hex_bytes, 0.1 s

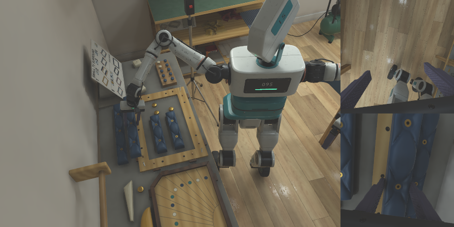R -343 1151 910, -25 97 -5, -95 -25 -20, 59. L 665 1065 674, 0 100 0, -84 0 -54, 128. Base. Camera 1242, -8 76 64, 99 10 0

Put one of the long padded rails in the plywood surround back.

80079A83E8008008009DC800800800800800800000800800800
